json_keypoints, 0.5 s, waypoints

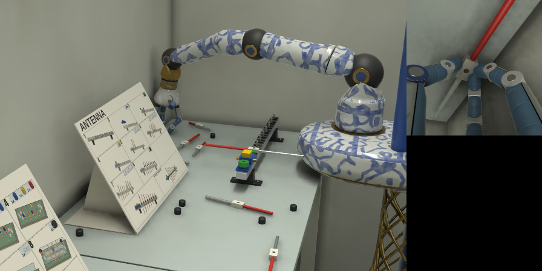R 729 -130 20, 14 0 -99, 99 0 14, 10, tips 0 -26 146, 6 4 146, -6 4 146. Base. Camera 26 1834 713, 26 -91 -33, -96 -28 2
{"arm": {"points": [712.0, -130.0, 138.8, 713.5, -129.9, 17.8, 743.7, -129.9, 22.1], "thumb": [0.0, -25.7, 146.5], "index": [5.8, 3.9, 146.1], "middle": [-5.9, 3.8, 146.0]}, "base": [0.0, 0.0, 0.000]}

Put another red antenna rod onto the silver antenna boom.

{"arm": {"points": [664.7, -111.0, 213.9, 664.1, -113.7, 93.0, 691.3, -102.2, 96.2], "thumb": [0.0, -8.8, 139.6], "index": [-13.2, -7.7, 132.5], "middle": [13.1, -7.1, 132.4]}, "base": [0.2, -0.5, 0.000]}
